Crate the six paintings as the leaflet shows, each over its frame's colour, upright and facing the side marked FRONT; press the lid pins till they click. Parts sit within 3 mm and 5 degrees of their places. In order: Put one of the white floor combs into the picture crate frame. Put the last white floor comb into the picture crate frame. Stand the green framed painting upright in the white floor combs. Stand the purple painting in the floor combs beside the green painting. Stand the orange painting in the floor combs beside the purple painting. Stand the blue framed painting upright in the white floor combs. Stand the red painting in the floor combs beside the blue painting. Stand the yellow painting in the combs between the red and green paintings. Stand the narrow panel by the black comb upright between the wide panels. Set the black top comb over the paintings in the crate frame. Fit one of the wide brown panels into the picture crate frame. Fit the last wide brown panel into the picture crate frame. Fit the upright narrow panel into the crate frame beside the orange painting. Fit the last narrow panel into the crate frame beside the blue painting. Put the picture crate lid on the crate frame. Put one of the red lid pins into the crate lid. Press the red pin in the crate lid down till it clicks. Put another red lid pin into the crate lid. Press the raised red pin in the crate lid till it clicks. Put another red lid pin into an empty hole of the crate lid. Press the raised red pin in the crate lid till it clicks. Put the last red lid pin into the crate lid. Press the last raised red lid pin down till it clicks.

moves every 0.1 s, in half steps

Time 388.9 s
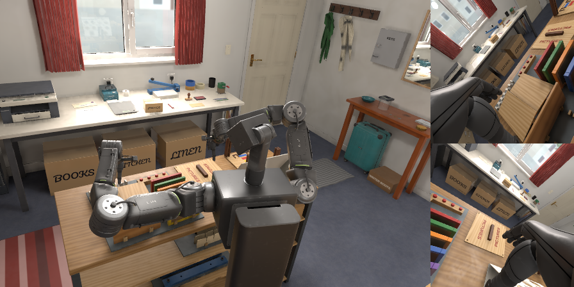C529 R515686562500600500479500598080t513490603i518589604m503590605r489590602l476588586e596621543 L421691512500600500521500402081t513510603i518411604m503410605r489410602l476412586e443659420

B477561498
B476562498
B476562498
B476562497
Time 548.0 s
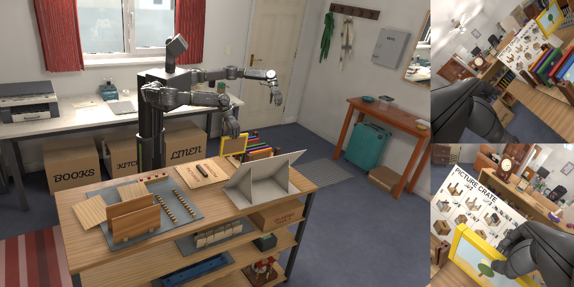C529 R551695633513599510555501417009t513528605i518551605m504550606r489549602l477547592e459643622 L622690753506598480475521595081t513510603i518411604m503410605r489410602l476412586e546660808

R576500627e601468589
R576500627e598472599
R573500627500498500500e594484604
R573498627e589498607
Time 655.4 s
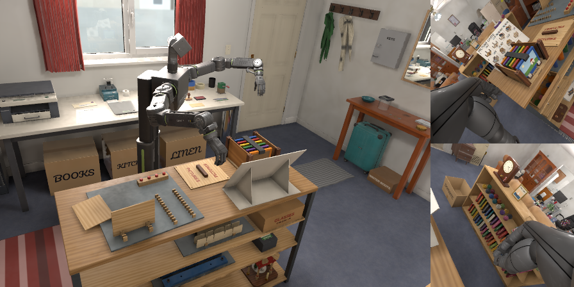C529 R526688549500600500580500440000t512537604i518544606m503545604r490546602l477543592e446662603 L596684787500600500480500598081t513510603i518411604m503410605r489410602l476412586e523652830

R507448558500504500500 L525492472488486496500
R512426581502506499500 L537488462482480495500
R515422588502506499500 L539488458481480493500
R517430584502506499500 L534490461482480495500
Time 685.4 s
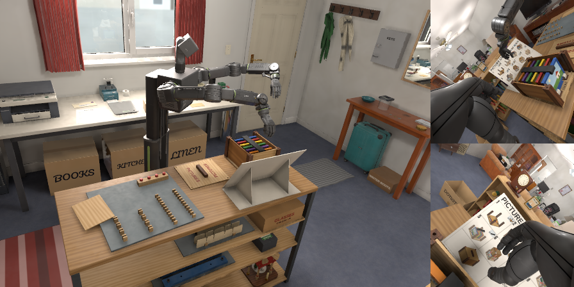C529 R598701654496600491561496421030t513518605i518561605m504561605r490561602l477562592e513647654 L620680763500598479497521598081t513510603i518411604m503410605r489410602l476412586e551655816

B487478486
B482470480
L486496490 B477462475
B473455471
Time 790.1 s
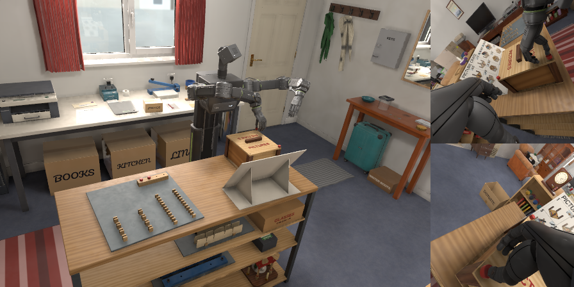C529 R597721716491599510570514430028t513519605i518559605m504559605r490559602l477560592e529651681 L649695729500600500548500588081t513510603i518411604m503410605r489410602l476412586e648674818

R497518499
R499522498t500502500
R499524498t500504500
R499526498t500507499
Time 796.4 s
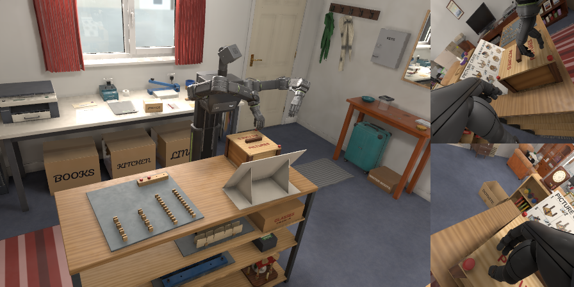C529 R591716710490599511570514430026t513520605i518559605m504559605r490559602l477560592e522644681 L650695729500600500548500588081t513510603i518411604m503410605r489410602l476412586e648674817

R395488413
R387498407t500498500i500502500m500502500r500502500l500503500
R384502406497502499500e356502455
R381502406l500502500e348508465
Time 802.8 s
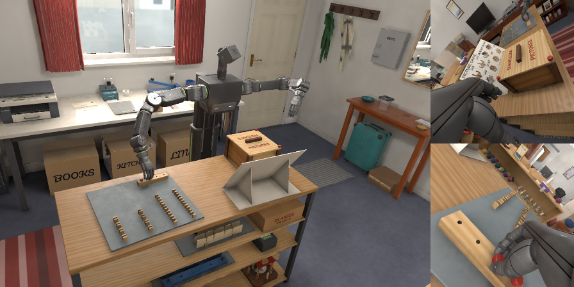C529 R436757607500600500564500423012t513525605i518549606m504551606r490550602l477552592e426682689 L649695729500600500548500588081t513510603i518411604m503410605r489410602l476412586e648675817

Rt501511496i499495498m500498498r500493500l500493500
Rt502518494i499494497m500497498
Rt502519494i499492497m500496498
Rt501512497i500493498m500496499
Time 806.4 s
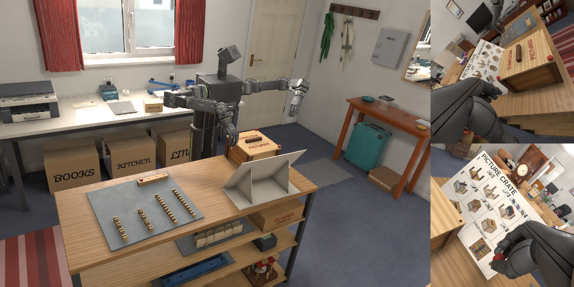C529 R550709635501600498569498428009t513529605i519549606m503552606r490544602l477546592e456665668 L649695729500600500548500588081t513510603i518411604m503410605r489410602l476412586e648675817

R642502541e628476469
R632506538e623486477
R617512533498498497500e610490486
R586526525
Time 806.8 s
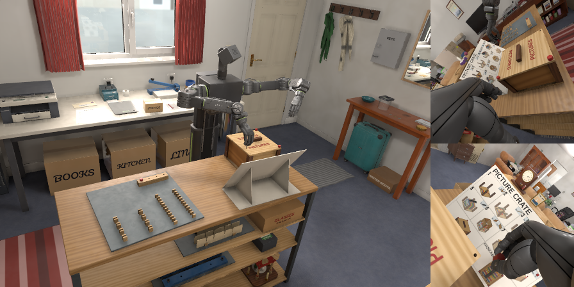C529 R571710641501600498570498429009t513529605i519549606m503552606r490544602l477546592e476662664 L650695729500600500548500588081t513510603i518411604m503410605r489410602l476412586e648675817

R553536515
R524540508
R508538505t501510497i499493498m501494498
R501528502
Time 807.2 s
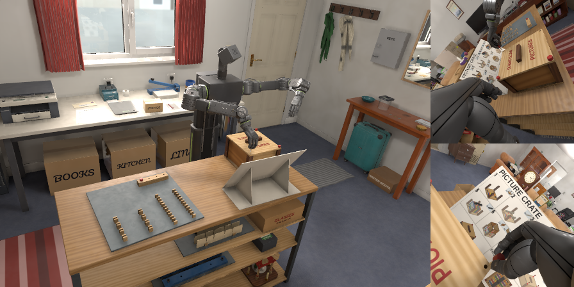C529 R576716642502600498570497429009t513529605i518549606m503552606r490544602l477546592e483664663 L649695729500600500548500588081t513510603i518411604m503410605r489410602l476412586e648675817

R498516501
hold
hold
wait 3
R496500501
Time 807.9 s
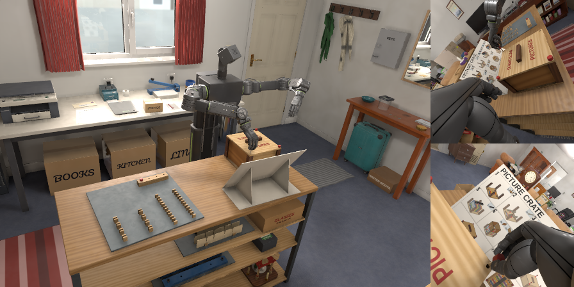C529 R577717642502600498570497429009t513528605i518549606m503552606r490544602l477546592e483665663 L650695729500600500548500588081t513510603i518411604m503410605r489410602l476412586e648675817

R493500500
hold
hold
hold
hold
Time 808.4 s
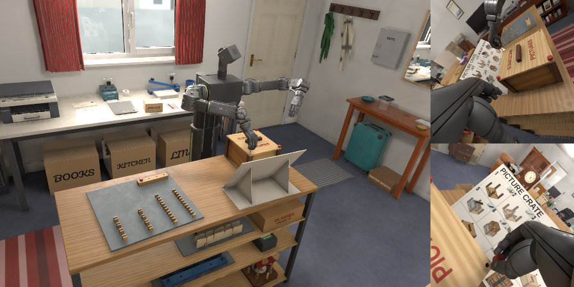C529 R576717642502600498570497429009t513528605i518549606m503552606r490544602l477546592e483665663 L650695729500600500548500588081t513510603i518411604m503410605r489410602l476412586e648675817

hold
R498504501
R497508499
R499512498501500502500
R499514498
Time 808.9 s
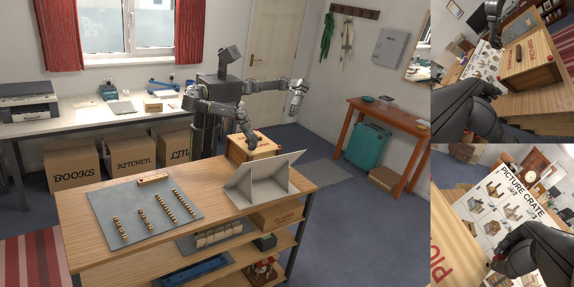C529 R576718642502600498570497429009t513528605i518549606m503552606r490544602l477546592e483666663 L650695729500600500548500588081t513510603i518411604m503410605r489410602l476412586e648675817

R497514499
R498514501
R498514501
R498514501
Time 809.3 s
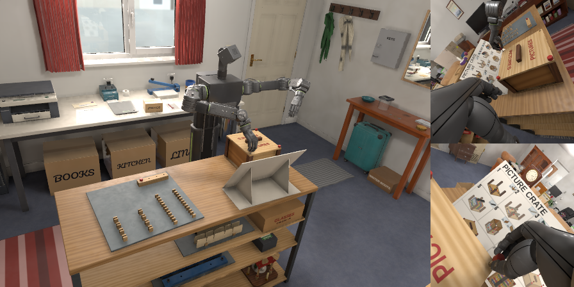C529 R576720642501600498570498429009t513528605i518549606m503552606r490544602l477546592e484667662 L650695729500600500548500588081t513510603i518411604m503410605r489410602l476412586e648675817

R498516501
R498516501
R498516501
R497518499t501512496i498492497m500494497
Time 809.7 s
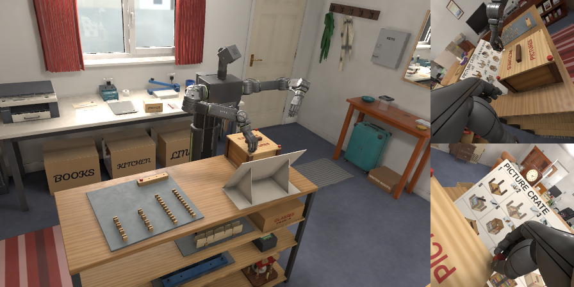C529 R577722642501600498570497429009t513528605i518549606m503552606r490544602l477546592e484668662 L650695729500600500548500588081t513510603i518411604m503410605r489410602l476412586e648675817

R497516499502500499500t502513496
Rt502515495i499491496m501493497
hold
Ri500492497
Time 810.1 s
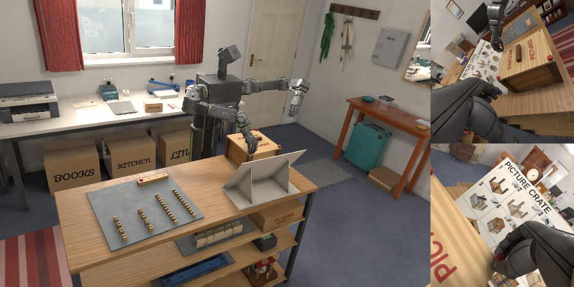C529 R577723642502600499570498429009t513528605i518549605m504551605r490544602l477546592e484669662 L650695729500600500548500588081t513510603i518411604m503410605r489410602l476412586e648675817

Rm500494497
hold
Rt500512496i499494498m500496498
Rt500504499i500498499m500499500
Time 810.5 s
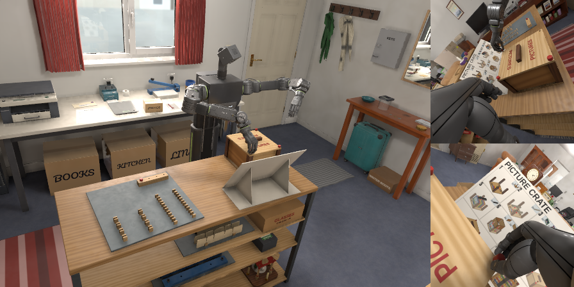C529 R577723642502600499570498429010t513528605i518550605m503552605r490544602l477546592e484669662 L650695729500600500548500588081t513510603i518411604m503410605r489410602l476412586e648675817

Rt500499500i500501500m501500500r500501500l500501500
Rt500498500i500501500m501501500r500502500l500502500
Rt500498500i500502500m501502500r500503500l500503500
Rt500498500i500502500m500503500r500503500l500503500
Rt500495500i500506500m500506500r500507500l500507500
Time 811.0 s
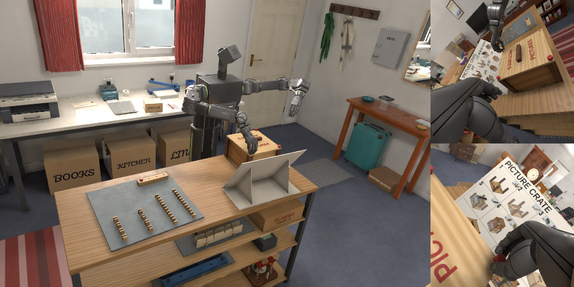C529 R577724642502600499570498429016t513525605i518552605m504554605r490547602l477549592e484669662 L650695729500600500548500588081t513510603i518411604m503410605r489410602l476412586e648675817

Rt500494500i500507500r500509500l500510500
Rm499503500r500510500l500510500
Rt499498500r500507500l500507500
Rr500504500
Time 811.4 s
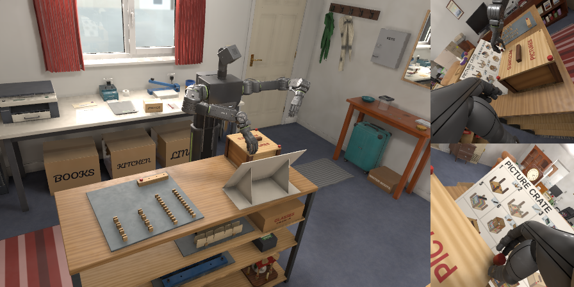C529 R577724642502600499570498429026t513520605i518558605m503558605r490558602l477560592e484669662 L650695729500600500548500588081t513510603i518411604m503410605r489410602l476412586e648675817

hold
R497500502
R497494502
R496486501
R499482498501500502500
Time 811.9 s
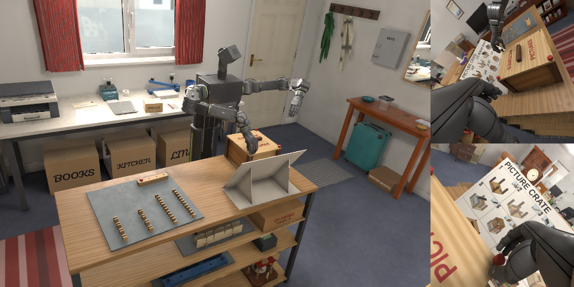C529 R577723642502600499570498429026t513520605i518558605m503558605r489559602l477560592e484668662 L650695729500600500548500588081t513510603i518411604m503410605r489410602l476412586e648675817

R502482492503500505500
R510488482509500511500
R516494473515500516500e544484505
R516500470516500518500
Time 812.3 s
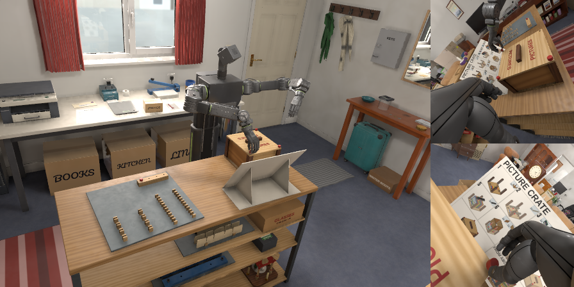C529 R578720639497600503570504429026t512520605i518558605m503558605r489559602l477560592e487667662 L649695729500600500548500588081t513510603i518411604m503410605r489410602l476412586e648675817

R514504474514500515500
R507508486
R503512493505500504500
R498514497t500501499
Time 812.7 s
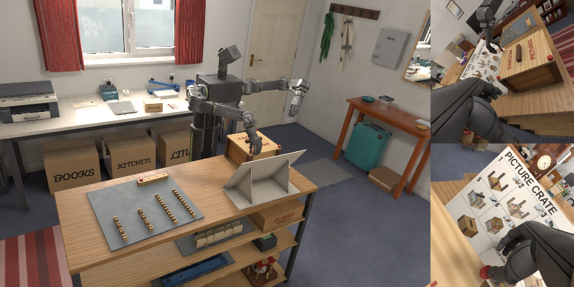C529 R580721636491599509570513430027t512519605i518558605m503558605r489559602l477560592e493667663 L650695729500600500548500588081t513510603i518411604m503410605r489410602l476412586e648675817

R497518499
R498522497
R498524497
R498526497t501504500
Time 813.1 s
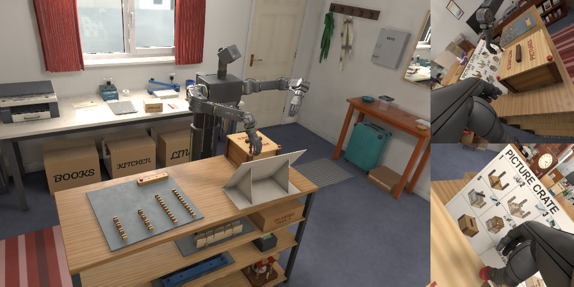C529 R580722636490599510570514430029t512517604i518558605m503558605r489559602l477560592e494667663 L649695729500600500548500588081t513510603i518411604m503410605r489410602l476412586e648675817

R498528497
R498532497t501507500
R499526496
R498524497t500509499
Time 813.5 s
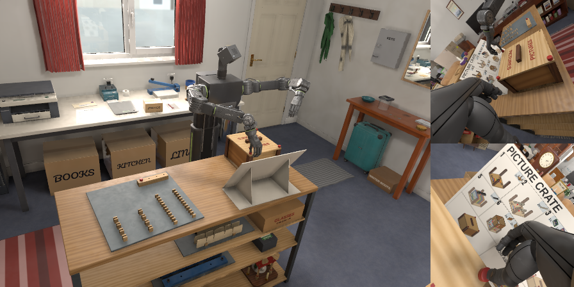C529 R580723636490599510570515430031t513515605i518558605m503558605r489559602l477560592e495668663 L649695729500600500548500588081t513510603i518411604m503410605r489410602l476412586e649675817

Rt500510499
Rt501511499
Rt501512499
Rt501513499
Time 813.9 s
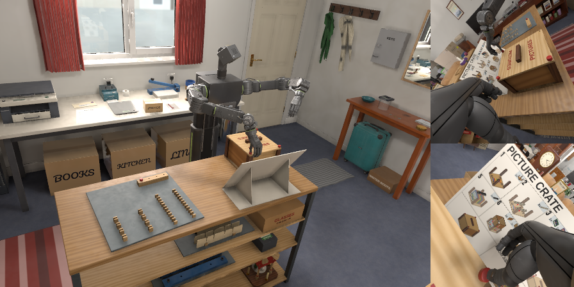C529 R580723636490599511570515430031t512515605i518558605m503558605r489559602l477560592e495669663 L649695730500600500548500588081t513510603i518411604m503410605r489410602l476412586e649675817

Rt501514498
R496520498t501515498
R494500499499500498500t501515498
R492478498t501516497
R476460489499498498500t501516497
R454448485497496499500t500504499
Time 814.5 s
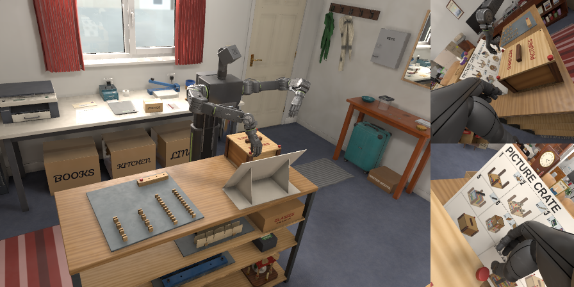C529 R580721635489599511570516430016t513529603i518558605m503558605r489559602l477560592e494668663 L650695729500600500548500588081t513510603i518411604m503410605r489410602l476412586e649675817

R419456474496494498500t500493501e428478499
R391472464496492498500t499490502e403488501
R371490453498492497500e391500504
R363498448498494497500t500494501i500502500m500502500r500502500l500502500e385508511
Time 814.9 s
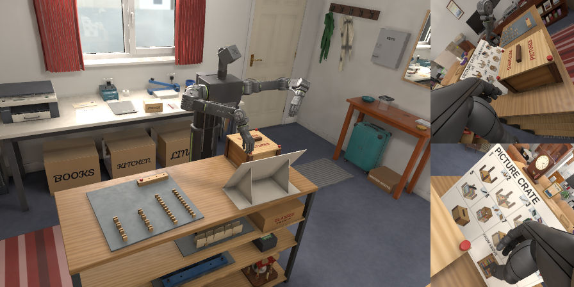C529 R565715630490599509573513432023t513522604i518558605m503558605r489559602l477560592e480666663 L649695729500600500548500588081t513510603i518411604m503410605r489410602l476412586e648675817

R359502449498496497500t500496500e382514517
R356502451t500497500r500502500e388516523
R355502454498498497500e394514528
R353502455498500497500
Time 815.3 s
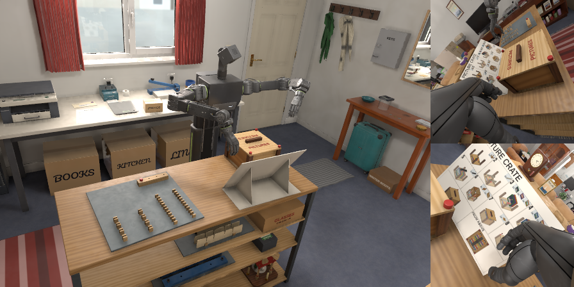C529 R543715621492599508574511434029t512519604i518560605m503560605r489561602l477562592e461668666 L649695729500600500548500588081t513510603i518411604m503410605r489410602l476412586e648675817

R353502458496502498500
R354502459496506498500
R352504460497508499500
R353504462497510499500
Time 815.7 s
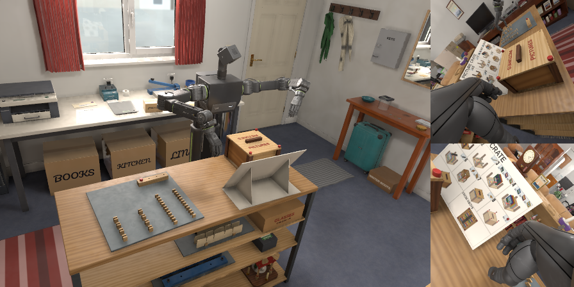C529 R520715614494600506573508432029t512518604i518560605m503560605r489561602l477562592e446672673 L649695729500600500548500588081t513510603i518411604m503410605r489410602l476412586e648675817

R351508466499512498500
R352508467498514497500
R352512470496516498500
R352514470496518498500
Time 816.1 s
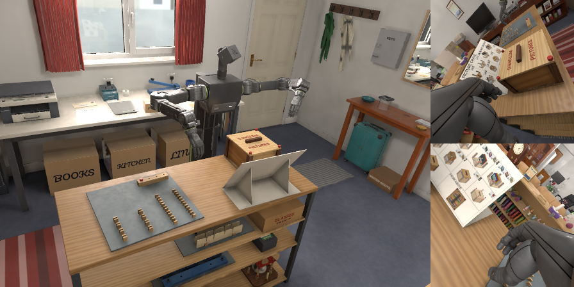C529 R496716609496600505568506427029t512518604i518560605m503560605r489561602l477562592e434675681 L649695729500600500548500588081t513510603i518411604m503410605r489410602l476412586e648675817

R352518475496520498500
R352520477497522499500
R353524479497524499500
R353528479497526499500
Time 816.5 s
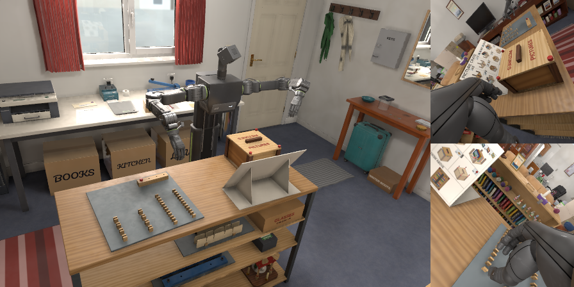C529 R473719605498600504559504419029t512518604i518560605m503560605r489561602l477562592e427678688 L649695729500600500548500588081t513510603i518411604m503410605r489410602l476412586e648675817

R352534482496528498500
R354540485494530499500
R356546489494532499500
R360554491496534501500
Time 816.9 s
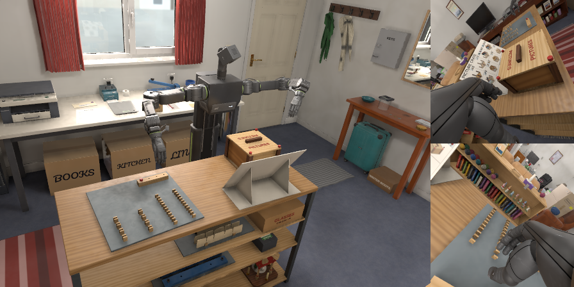C529 R450725602500600502546502411029t512518604i518560605m503560605r489561602l477562592e423680693 L649695729500600500548500588081t513510603i518411604m503410605r489410602l476412586e648675817

R369566493496532501500
R381578494496530501500
R409590495497524499500
R434596498498518501500
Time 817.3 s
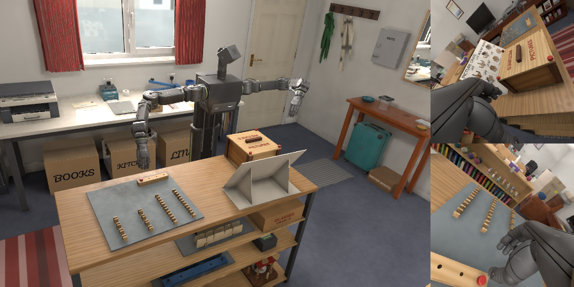C529 R431736600501600500530500405029t512518604i518560605m503560605r489561602l477562592e422681695 L649695729500600500548500588081t513510603i518411604m503410605r489410602l476412586e649675817

R461588499
R479572501498506501500
R491546501
R495524503
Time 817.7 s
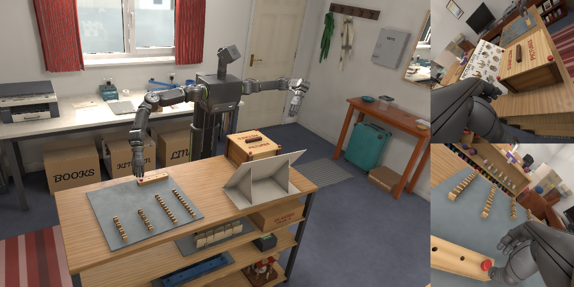C529 R426749600500600500526500403029t512518604i518560605m503560605r489561602l477562592e424683692 L649695729500600500548500588081t513510603i518411604m503410605r489410602l476412586e649675817

hold
hold
hold
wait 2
R503500501
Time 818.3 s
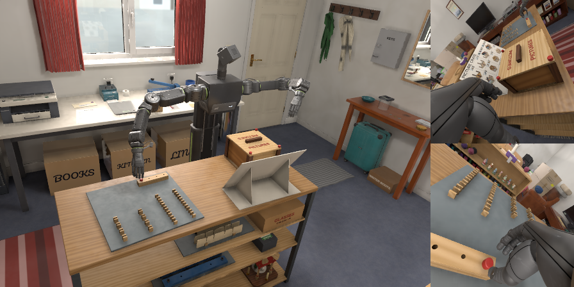C529 R426750600500600500526500403029t512518604i518560605m503560605r489561602l477562592e424683692 L649695729500600500548500588081t513510603i518411604m503410605r489410602l476412586e649675817

R504500502
hold
hold
R501502502
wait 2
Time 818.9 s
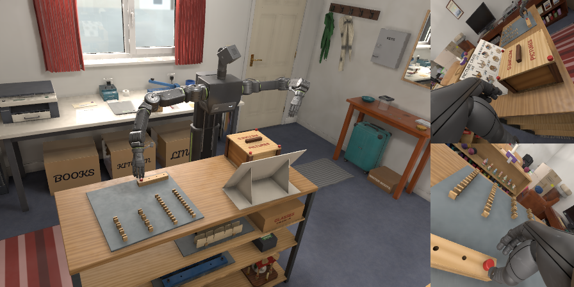C529 R426750600500600500526500403029t512518604i518560605m503560605r489561602l477562592e424683692 L649695729500600500548500588081t513510603i518411604m503410605r489410602l476412586e649675817

R499512503
R498522504
R498532504
R498536504501500502500
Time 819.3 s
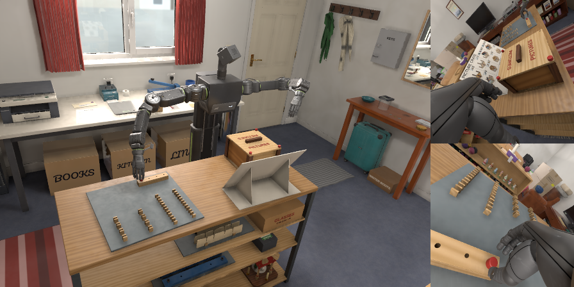C529 R426753600500600500526500403029t512518604i518560605m503560605r489561602l477562592e424683691 L649695729500600500548500588081t513510603i518411604m503410605r489410602l476412586e649675817

R499534503
R499526503
R499518503
hold
